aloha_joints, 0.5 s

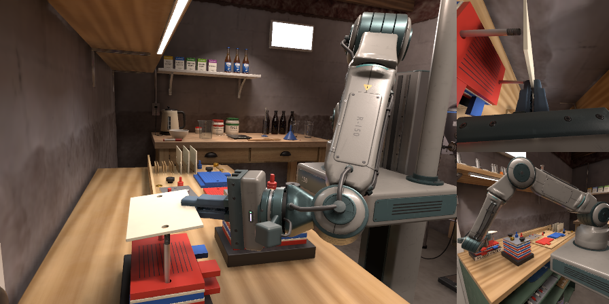R joints -56 59 -9 87 -87 77 53, 610 312 1013, 82 -56 -8, 10 0 99, 3. Torso joints 590. Base. Camera 680 757 1180, -28 -95 -17, -96 27 4
[-0.976, 1.038, -0.151, 1.523, -1.510, 1.353, 0.918, 0.03, 0.590, 0.000, 0.000, 0.000]

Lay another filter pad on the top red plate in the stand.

[-0.978, 1.057, -0.153, 1.527, -1.518, 1.347, 0.942, 0.00, 0.590, 0.000, 0.000, 0.000]
